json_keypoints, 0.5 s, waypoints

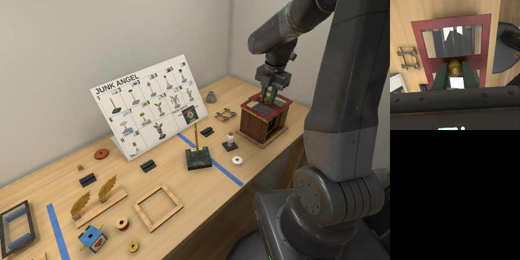R 46 -429 1011, 1 -6 -100, -60 80 -6, 25. Base. Camera 339 221 1454, -1 -76 -65, -100 7 -7
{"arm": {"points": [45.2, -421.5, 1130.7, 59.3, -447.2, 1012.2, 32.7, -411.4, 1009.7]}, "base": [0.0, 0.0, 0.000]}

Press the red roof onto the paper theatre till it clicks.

{"arm": {"points": [40.6, -425.5, 1122.5, 50.3, -439.6, 1003.3, 38.4, -423.4, 1002.1]}, "base": [0.1, 0.2, 0.000]}
